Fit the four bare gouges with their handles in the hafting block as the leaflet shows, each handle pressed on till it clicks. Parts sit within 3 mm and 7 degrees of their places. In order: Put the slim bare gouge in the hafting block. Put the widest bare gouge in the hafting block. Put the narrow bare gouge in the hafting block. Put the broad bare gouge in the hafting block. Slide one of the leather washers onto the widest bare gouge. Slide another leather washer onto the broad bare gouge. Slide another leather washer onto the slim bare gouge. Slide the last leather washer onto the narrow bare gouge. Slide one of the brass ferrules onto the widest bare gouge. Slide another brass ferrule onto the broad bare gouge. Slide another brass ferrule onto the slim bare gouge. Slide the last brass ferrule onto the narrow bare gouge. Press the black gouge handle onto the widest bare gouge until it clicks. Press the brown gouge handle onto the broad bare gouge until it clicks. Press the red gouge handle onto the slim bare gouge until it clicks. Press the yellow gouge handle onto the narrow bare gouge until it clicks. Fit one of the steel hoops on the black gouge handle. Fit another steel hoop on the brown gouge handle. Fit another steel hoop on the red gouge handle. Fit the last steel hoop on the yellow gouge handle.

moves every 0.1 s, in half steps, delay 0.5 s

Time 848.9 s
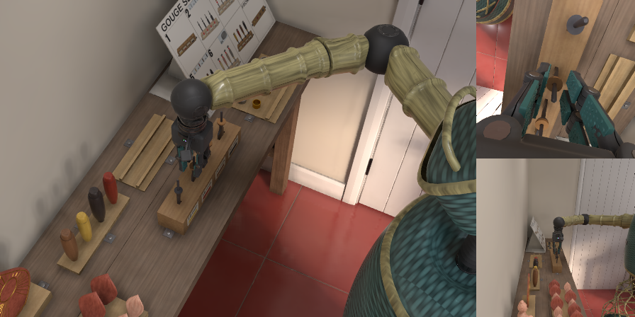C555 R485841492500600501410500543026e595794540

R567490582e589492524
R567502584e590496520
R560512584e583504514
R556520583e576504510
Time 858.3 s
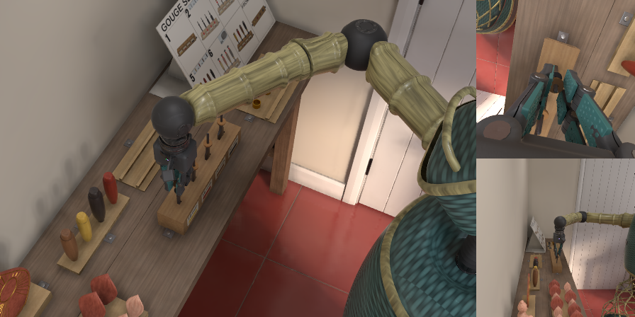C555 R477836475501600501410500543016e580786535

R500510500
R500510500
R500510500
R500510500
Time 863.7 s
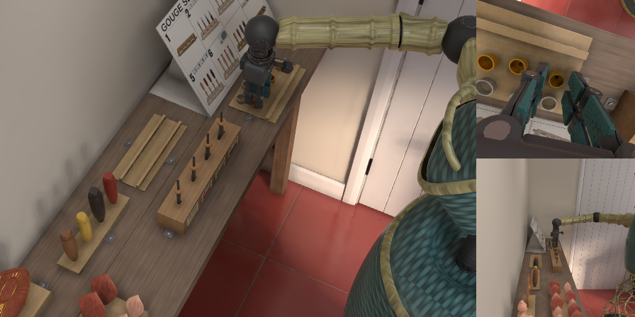C555 R525862562501600500456501410030e644792547

R500498500499498502470
hold
R500500500500500500500
hold
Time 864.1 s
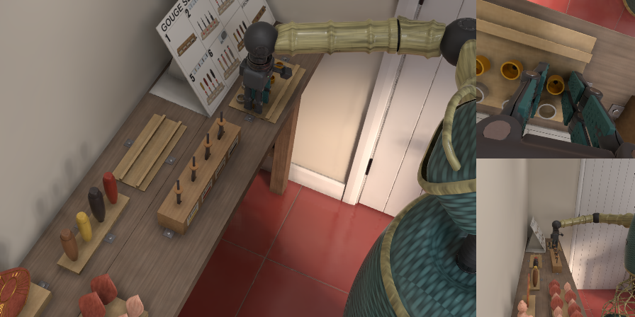C555 R525866561501600500456501410030e643793547

R499496498
R499480498
R496462493e498492501
R487444480e493486502
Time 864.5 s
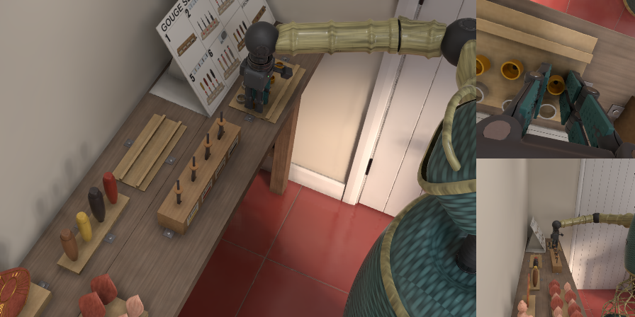C555 R525866562500600500457500410024e644793547

R478432465e482480504
R471424455
R465426445
R462430442
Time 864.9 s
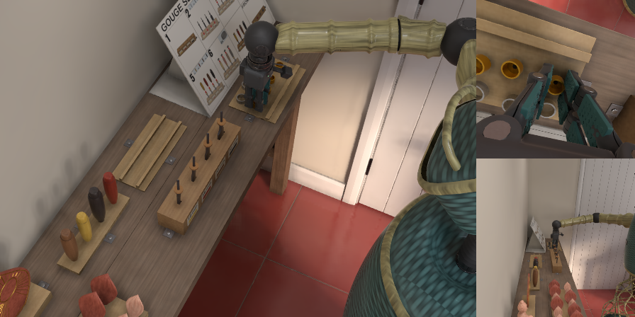C555 R525865561500600500457500410019e644793547

R462432442e460476502
R462430440e456478501
R462432440e452476500
R460436440e455478498
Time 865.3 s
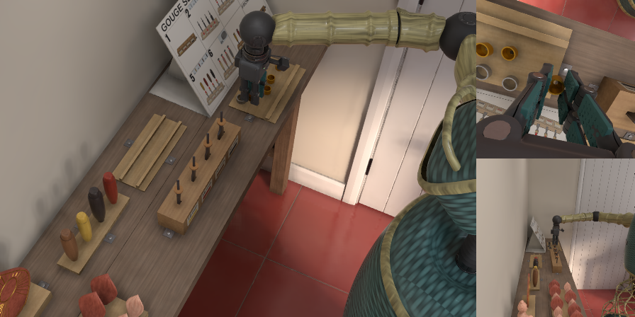C555 R522852556500600501457501410019e641788547

R460446440e449478497
R465470445e453486496
R473496455e468504496
R482512473
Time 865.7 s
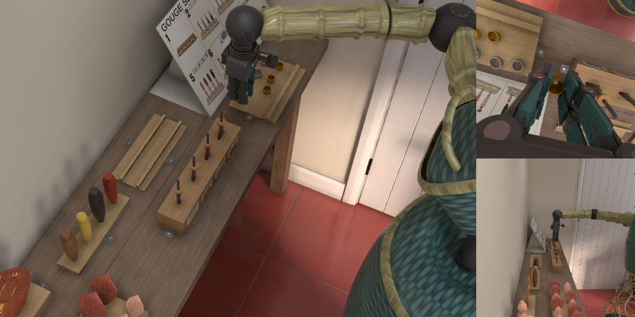C555 R512835542500600501457501410019e632783548

R493524488
R497516495
hold
hold
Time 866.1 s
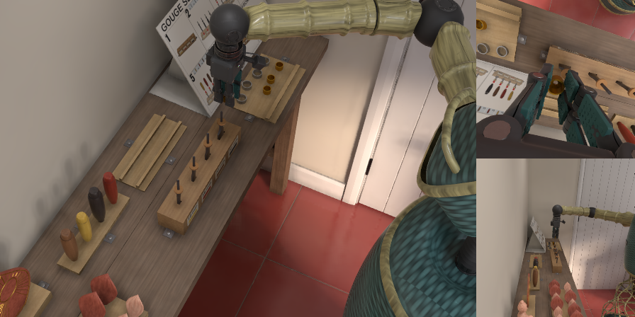C555 R504824529501600501457501410019e622778547

hold
R500500500
R500502500
R500504500
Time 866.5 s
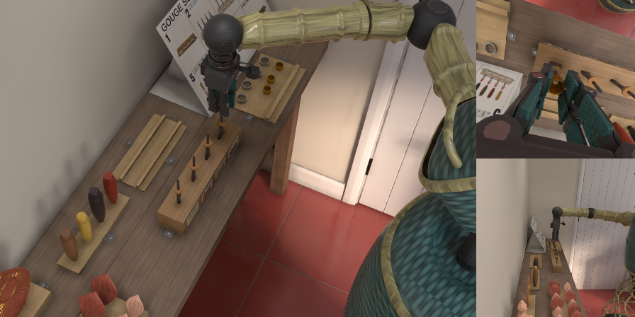C555 R501827526500600500457500410019e619780547

R500506500
R500508500
R500510500
R500510500
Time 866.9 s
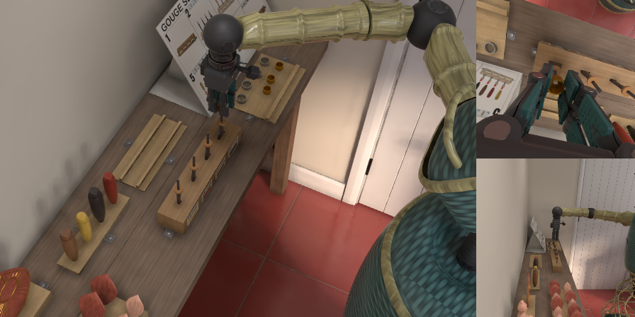C555 R501827525500600500457500410019e619780547

R499510498
R499510498
R500510500
R500510500
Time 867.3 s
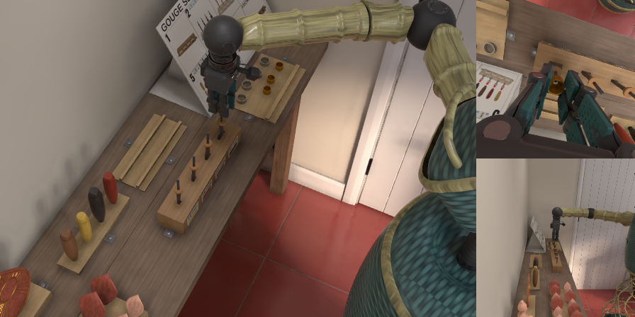C555 R501829526500600500457500410019e619781547

R501510498
R501510498
R500508500
R500508500
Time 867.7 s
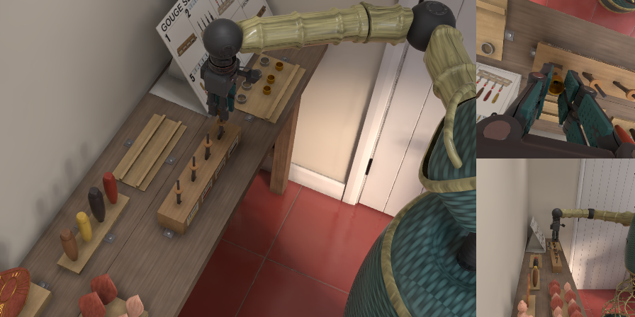C555 R501831526500600500457500410019e619782547

R498510499
R498510499
R500508500
R501508498
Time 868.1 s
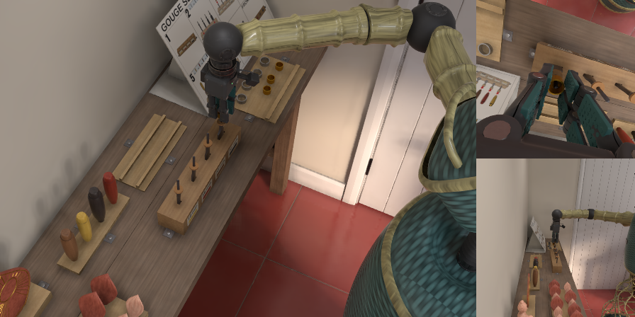C555 R501833526500600500457500410019e619782547

R501510498
R498510499
R500510500
R501510498
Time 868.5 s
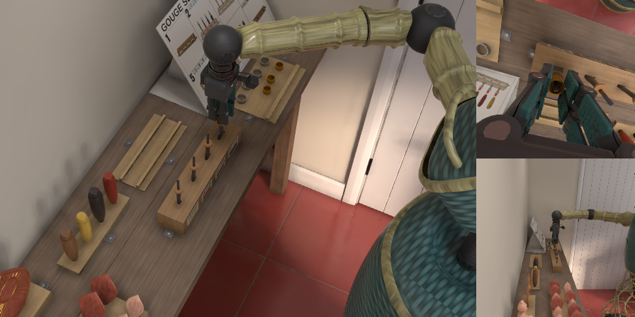C555 R501836526500600500457500410019e619783547

R501510498e502514499
R500500500e500500500
hold
hold
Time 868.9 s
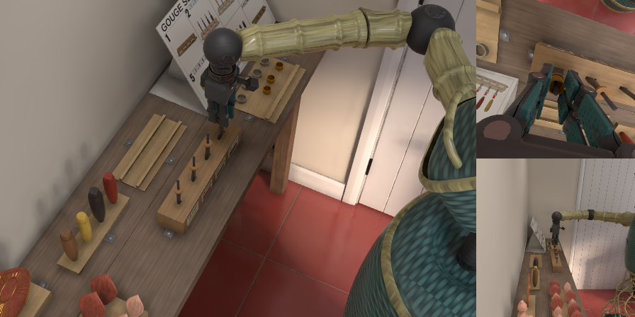C555 R501838526500600500457500410019e619784547

R501500498
hold
hold
R500500500500500500511
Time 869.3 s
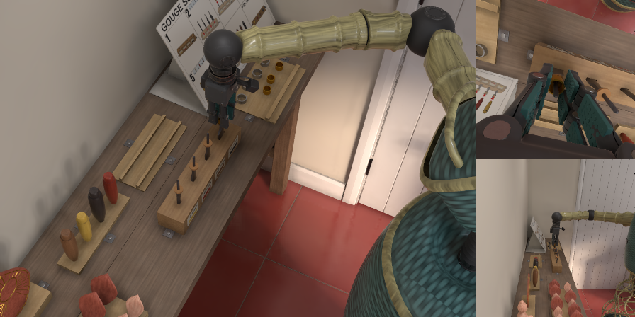C555 R501839526500600500457500410019e620785547

hold
hold
hold
R499496498
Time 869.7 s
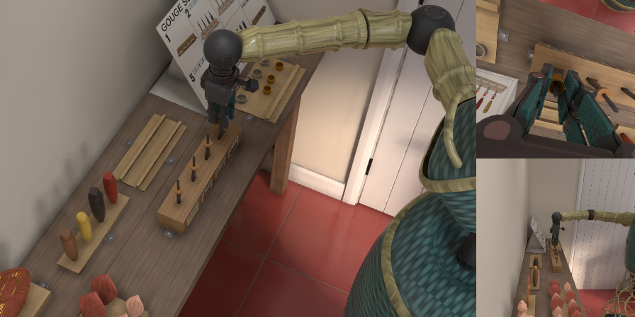C555 R501839526500600500457500410019e620784547

R499480498
R501460502
R510444517
R522440535
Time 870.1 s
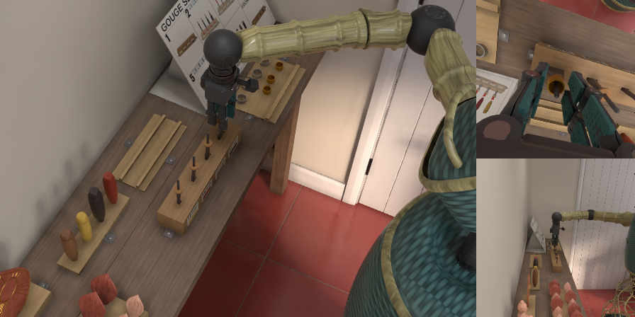C555 R501839526500600500457500410030e620784547

R536472557e542490505
R546512574e555510504
R549542579e557518503
R548552577e551516501
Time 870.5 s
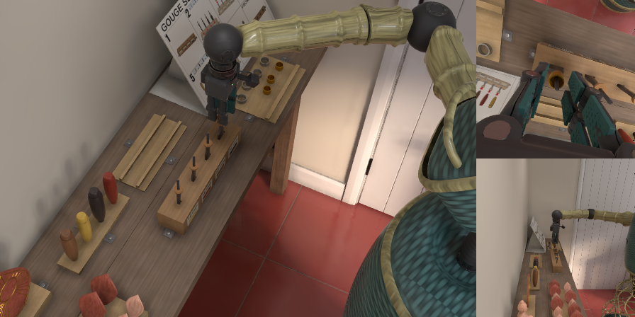C555 R502833526500600500457500410030e620782547

R547554573e552520499
R546554570
R545556572
R544558574
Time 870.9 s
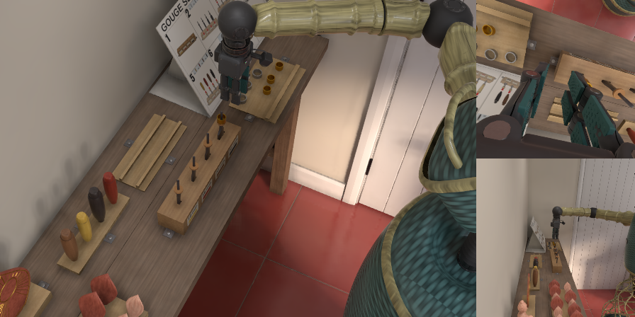C555 R510830540500600500457500410030e629779548

R543554571e534518497
R543552565e532518496
R536542553e524518496
R525530540
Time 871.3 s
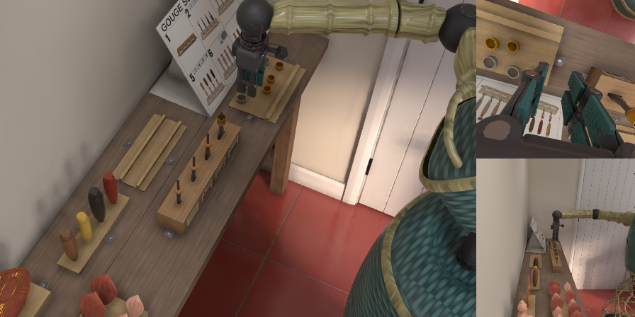C555 R520840554500600500457500410030e640783548

R511516520
hold
hold
hold
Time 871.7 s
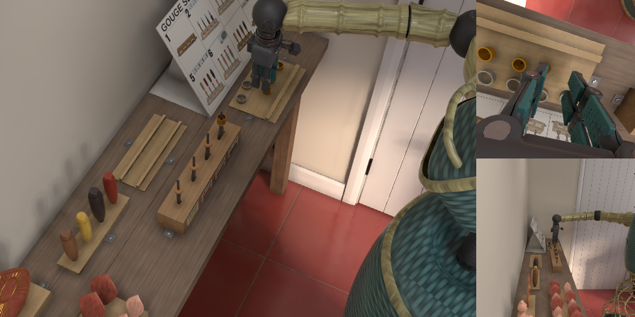C555 R530853570500600500457500410030e647787547

hold
hold
R499512496e500516500
R498526493
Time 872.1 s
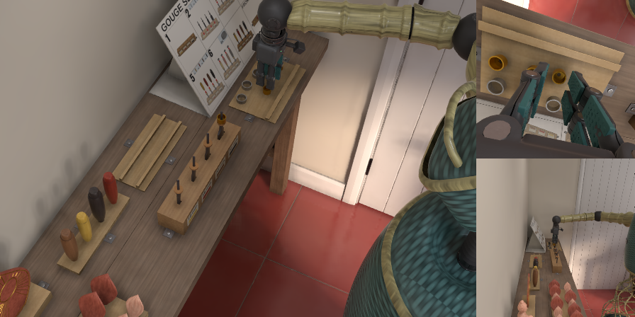C555 R533857575500600500457500410030e649789547

R498532493501502498500
R497526495
R497524495
R499520498
R500512500
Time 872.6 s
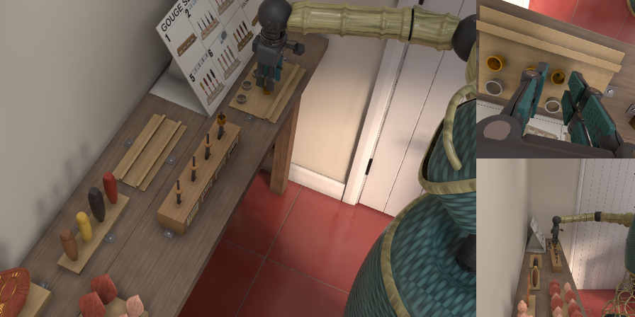C555 R533859575500600500457500410030e649790547

hold
hold
R501498498500500500470
hold
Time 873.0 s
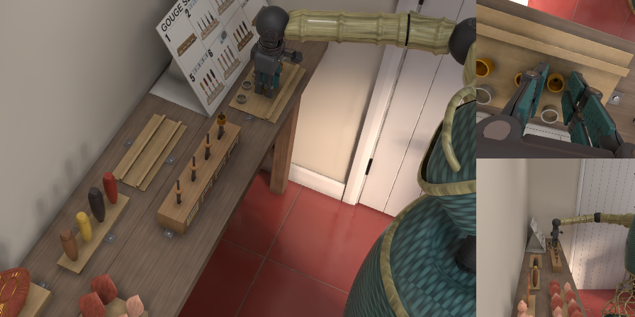C555 R533865574501600500456501410030e648793546

hold
hold
R499488498
R497470495
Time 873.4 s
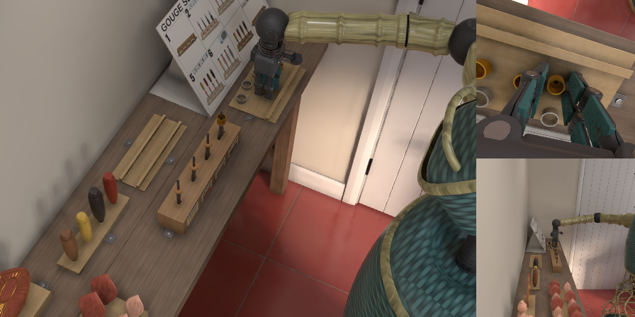C555 R533866574501600500456501410030e648793546

R489450480
R476438458e493484502
R463434438e481486503
R457438427500500500500e468486504
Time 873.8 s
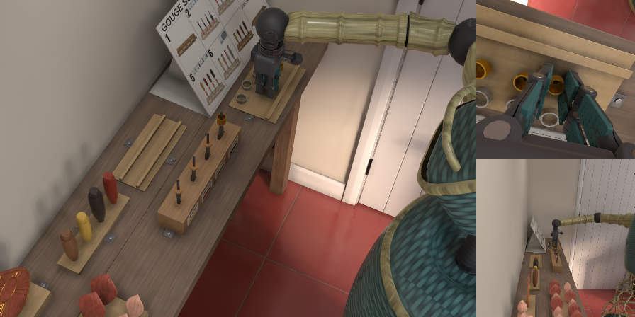C555 R533866574501600500456501410019e648793546

R454440424
R455442422
R455442422
R455442422e450484501
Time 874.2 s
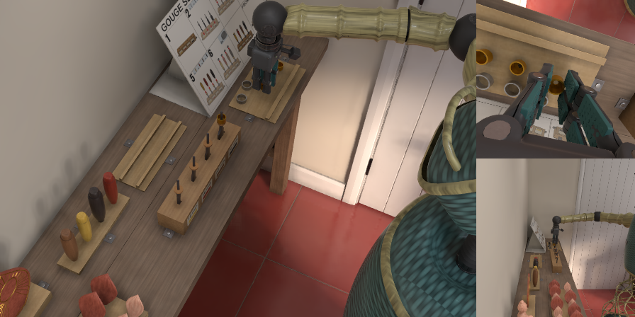C555 R529855568501600501456501410019e648790547

R455442422e446484500
R454444424e449484499
R455444422
R453450419
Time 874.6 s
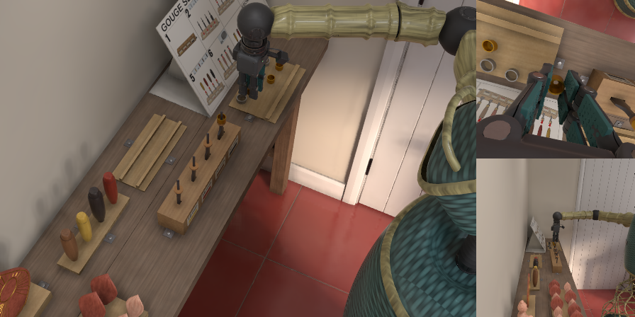C555 R519842551500600501456501410019e640786548

R452462417
R450476414e432496490
R455496422
R464512441
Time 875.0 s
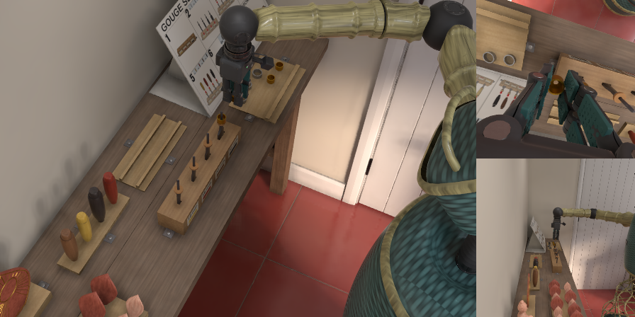C555 R509829534500600501456501410019e629782548

R477520461
R489526478
R496522491
hold
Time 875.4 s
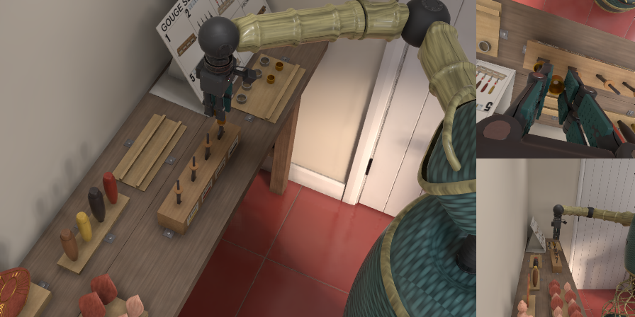C555 R498822516500600501456501410019e615778546

hold
hold
R498500499
R498502499
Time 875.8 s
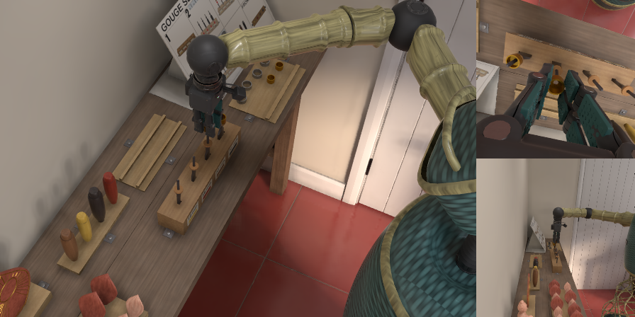C555 R493827509500600501456501410019e607779545

R500506500
R500508500
R500510500
R499510498
R499510498
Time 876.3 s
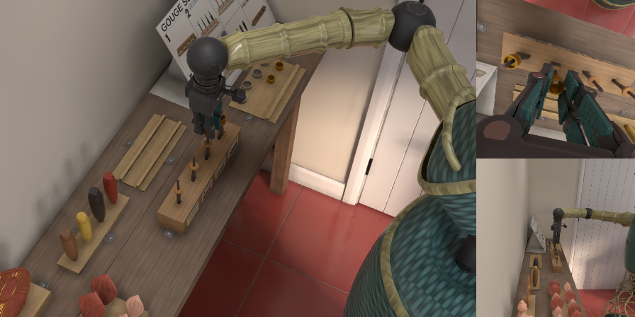C555 R493827509500600501456501410019e607780545

R500510500
R500510500e502510501
R500510500e502510501
R500510500e502508501
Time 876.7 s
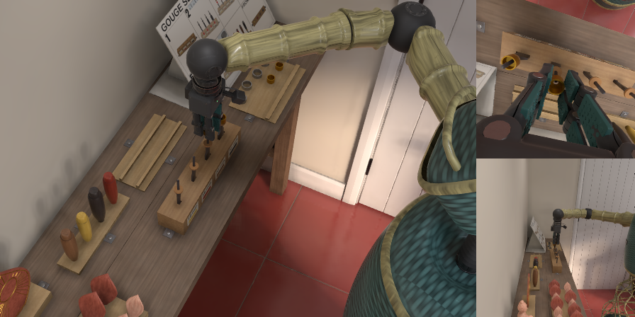C555 R493829509500600501456501410019e607781545

R501508498e501506498
R501510498
R499512498
R500514500
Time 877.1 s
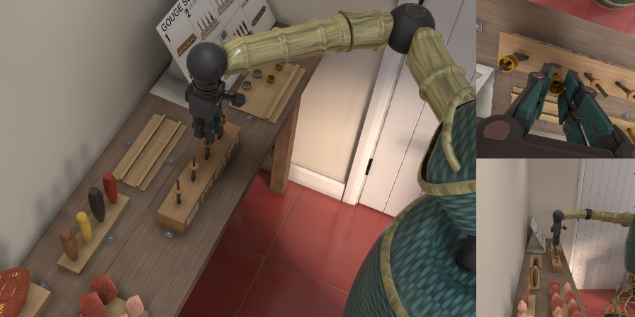C555 R493832509500600501456501410019e607782545

R500510500
R500510500
R501510498
R501510498
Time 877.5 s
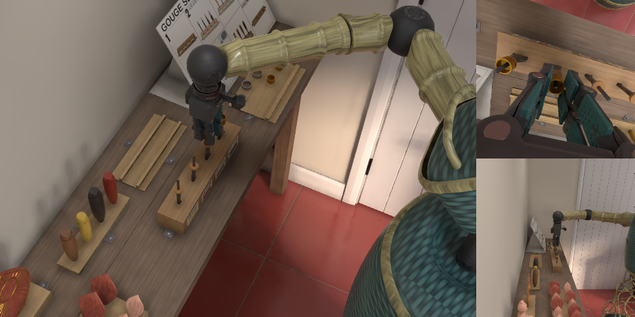C555 R493833509500600501456501410019e607783545

R500510500
R500510500
R499512498
R500500500
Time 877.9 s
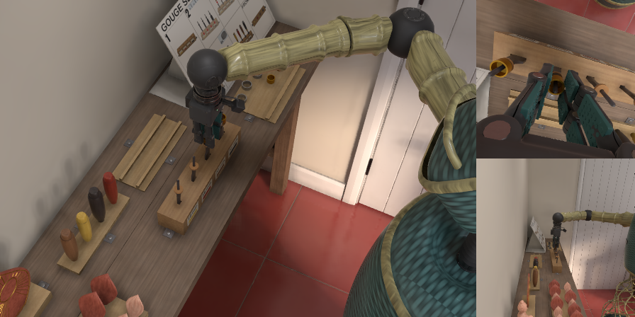C555 R493836509500600501456501410019e608785545

R500500500
hold
hold
hold
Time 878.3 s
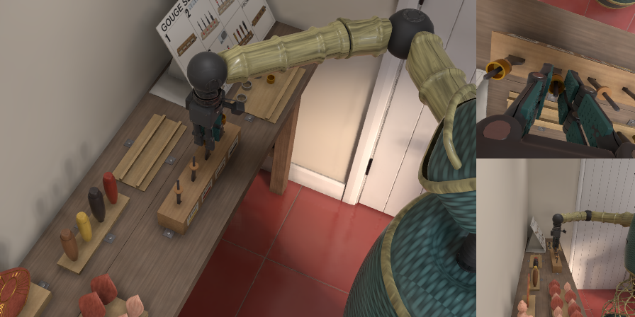C555 R493839509500600501456501410019e608786544

hold
R501500498500500500511
hold
hold
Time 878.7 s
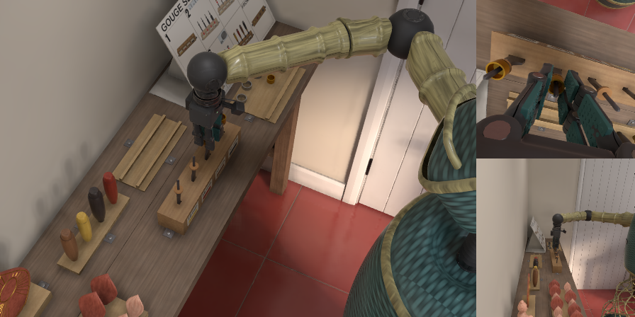C555 R493839509500600501456501410019e608785545

hold
R498498499
R498484499
R500464500
R509444515
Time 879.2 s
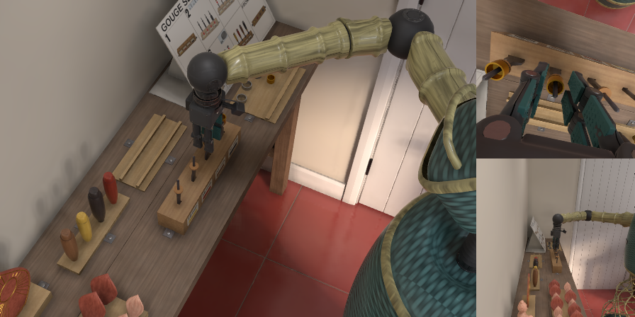C555 R493839508500600501456501410030e608785545

R518430534500502500500e525472507
R532446558500506500500
R545478580500508500500
R551506590500508500500e567502512
R550522592500508500500e564510509
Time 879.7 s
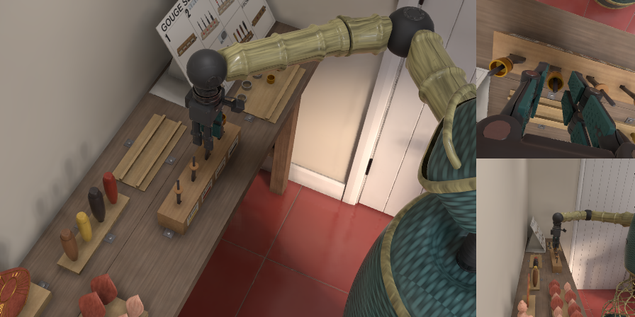C555 R493835509500600501456501410030e607783545

R549534588501508498500e559514505
R547540587501508498500e557514503
R546548585500508500500e558518501
R546552585500508500500e554520500
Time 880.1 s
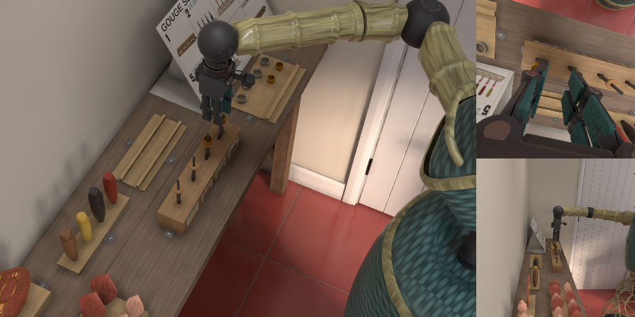C555 R500825520500600501453501412030e617778547

R546548585502508501500e550516499
R546546583502510501500e546516498
R546544583502510501500
R546546585500508500500
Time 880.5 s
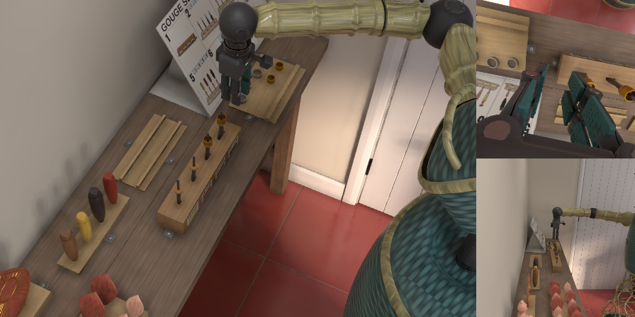C555 R510830538501600500448501414030e631781548

R546548583500508500500
R545546580502508501500e526518497
R539538570502506499500
R529530553502506501500
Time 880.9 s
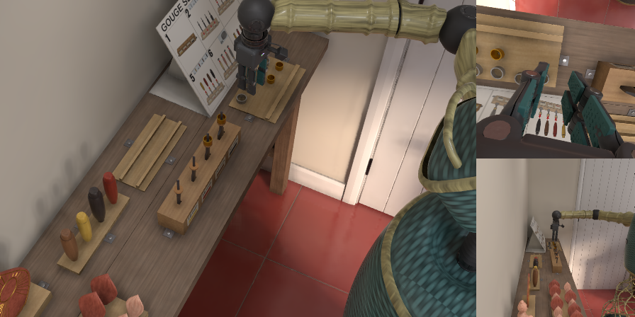C555 R522842559500600500442500419030e641785548

R515516529
R506506510
hold
hold
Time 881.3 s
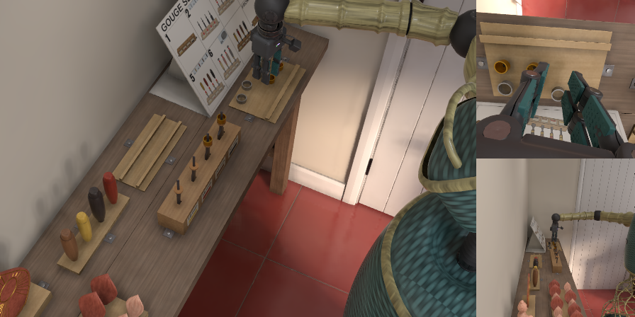C555 R532853578500600500437500422030e648788547

R497510495e496516501
R493524494501500498500
R493530494
R495524497
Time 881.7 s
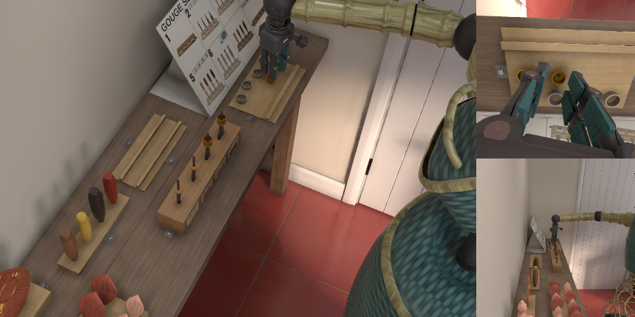C555 R537857585500600500435500424030e650789546

R499524496
R499520498
R499512498
hold
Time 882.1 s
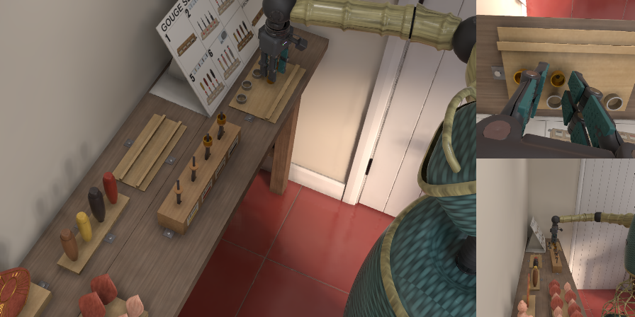C555 R536860585501600500435501424030e649792546

hold
R500498500500500500470
hold
hold
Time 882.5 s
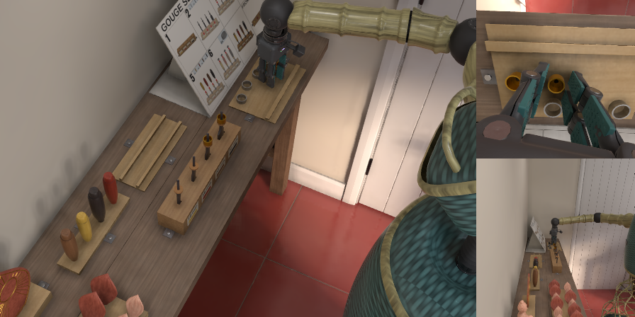C555 R536865585501600500435501424030e648793546

hold
R499494498
R497478495
R493458488
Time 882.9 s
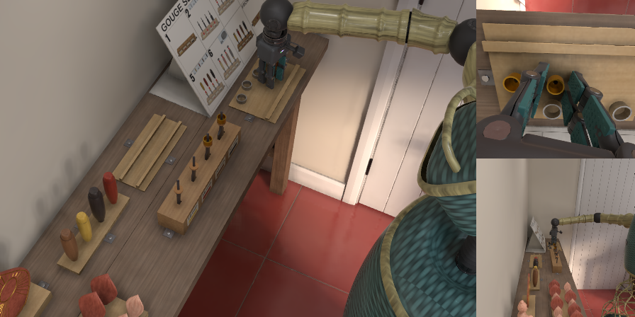C555 R536866584501600500435501424029e648793546

R481444462
R469438438e489484503
R458442423e481488503
R454448415e472488503
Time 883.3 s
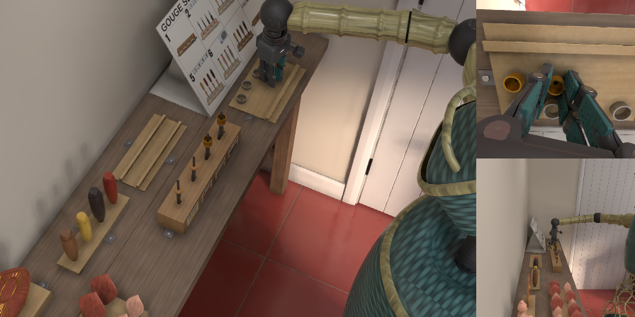C555 R536866584501600500435501424019e648793546

R455450413e466484503
R453450411e464484503
R453450411e460490502
R453448413
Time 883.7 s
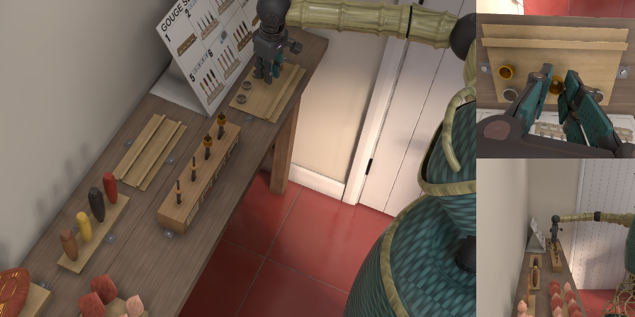C555 R532855577501600501435501424019e648789547

R453450413
R453450413
R453450411500500500500e447482498
R455450412e443490495
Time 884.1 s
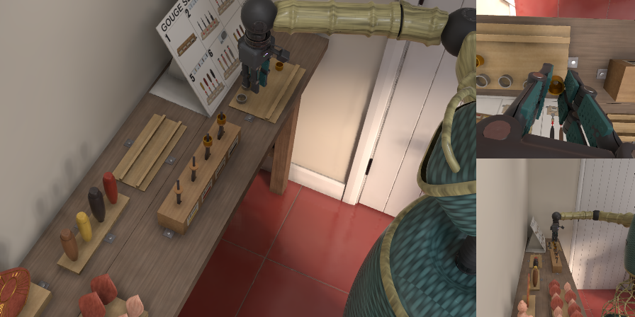C555 R523845561501600501435501424019e641786548

R455452413
R453454413
R452466409
R450474406e427492487
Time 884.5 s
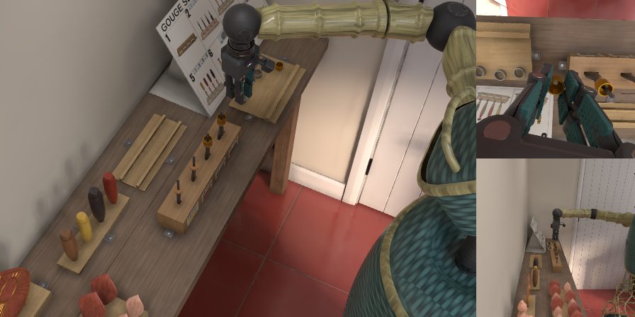C555 R511832539501600501435501424019e630782548

R450496406e426504482
R453514411e430510481
R462522426e443510483
R473530445
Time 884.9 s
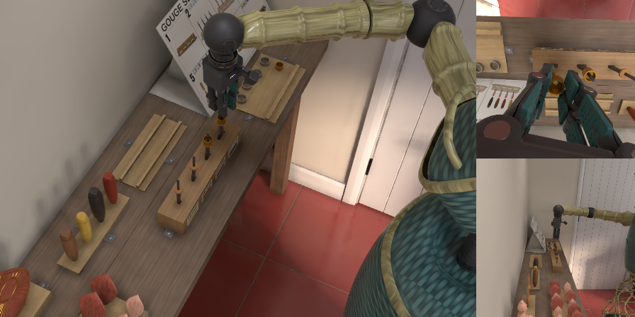C555 R500822520501600501435501424019e616778547

R483526471
R493528486
R497516495
R501506498
